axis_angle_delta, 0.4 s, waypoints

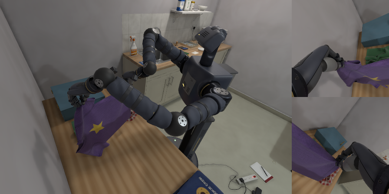R 523 -23 1193, 15 -13 -98, 74 -65 20, 0, tips 16 37 125, 22 52 126, 6 51 126, -13 47 122, -28 49 109. L 734 186 1263, 18 -9 -98, -85 48 -20, 0, tips 15 -44 125, 23 -54 127, 3 -48 125, -13 -47 122, -27 -49 109. Base. Camera 571 696 1690, -19 -76 -62, -98 18 9

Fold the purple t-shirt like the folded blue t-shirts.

right position: 1.3 -1.2 2.5; rotation: -0.24 -0.43 0.87 10.3; thumb: 0.5 4.5 -2.7; index: -0.4 -2.6 -1.3; middle: -0.1 -1.3 -0.7; ring: 0.0 0.0 0.0; little: 0.0 0.1 0.0
left position: -1.9 0.8 2.5; rotation: -0.14 -0.43 0.89 10.1; thumb: 0.7 -4.6 -2.7; index: -0.6 3.1 -1.6; middle: 0.2 1.1 -0.6; ring: 0.0 0.0 0.0; little: 0.0 -0.1 0.0
base: 0.0 0.0 0.0
